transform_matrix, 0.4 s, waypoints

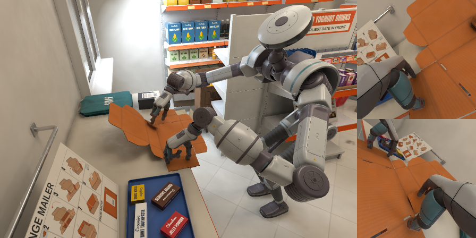R 806 -100 847, 31 5 -95, 71 66 26, 52, tips 21 9 153, 21 108 154, 9 55 93. L 765 236 823, 0 0 -100, -100 -1 0, 47, tips 21 -13 153, 22 -107 155, 9 -54 93. Base. Camera 916 999 1509, -18 -84 -52, -97 23 -3
right matrix: -0.640 0.705 0.306 0.806 0.750 0.660 0.048 -0.100 -0.168 0.260 -0.951 0.847; gripper: 0.052; thumb: 0.021 0.009 0.153; index: 0.021 0.108 0.154; middle: 0.009 0.055 0.093
left matrix: 0.012 -1.000 0.002 0.765 -1.000 -0.012 -0.004 0.236 0.004 -0.002 -1.000 0.823; gripper: 0.047; thumb: 0.021 -0.013 0.153; index: 0.022 -0.107 0.155; middle: 0.009 -0.054 0.093
base: 0.000 0.000 0.000

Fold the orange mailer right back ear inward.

right matrix: -0.579 0.815 -0.025 0.773 0.794 0.570 0.212 -0.134 0.187 0.103 -0.977 0.873; thumb: 0.021 0.008 0.153; index: 0.021 0.107 0.154; middle: 0.009 0.054 0.092
left matrix: 0.011 -1.000 -0.007 0.765 -1.000 -0.011 0.002 0.237 -0.002 0.007 -1.000 0.803; gripper: 0.046; thumb: 0.022 -0.012 0.154; index: 0.022 -0.103 0.155
